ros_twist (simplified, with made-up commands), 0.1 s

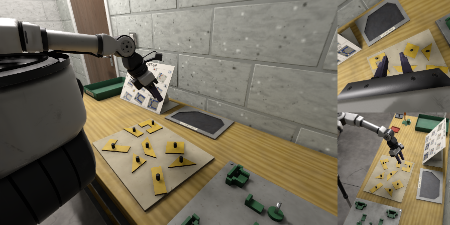R 662 285 214, 47 -13 -87, -28 -96 -1, 32. Base. Camera 251 -205 472, 61 64 -46, 71 -70 -3

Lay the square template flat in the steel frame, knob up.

twist: {linear: {x: -0.003, y: -0.194, z: -0.111}, angular: {x: -0.03, y: 0.03, z: 0.49}}
gripper: {position: 0.032}
cmd_vel: {linear: {x: 0.000, y: 0.000}, angular: {z: 0.00}}
